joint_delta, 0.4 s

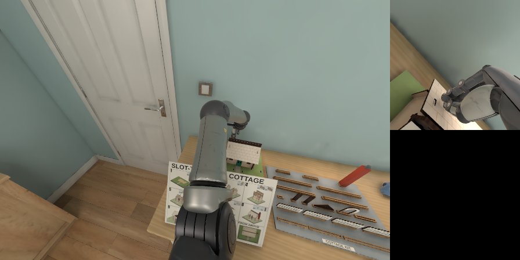R joints -25 115 80 69 -117 37 135, 0 -717 157, 1 20 -98, -2 -98 -20, 0, tips 12 35 102, 20 41 105, 5 42 106, -8 35 51. Torso joints 830. Base. Head -75 40. Camera 72 -85 713, 20 -74 -64, -96 -27 0

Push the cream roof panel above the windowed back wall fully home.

R502507500511502498494500t500500500i500499500m500499499r500500500 B500500500 E501500
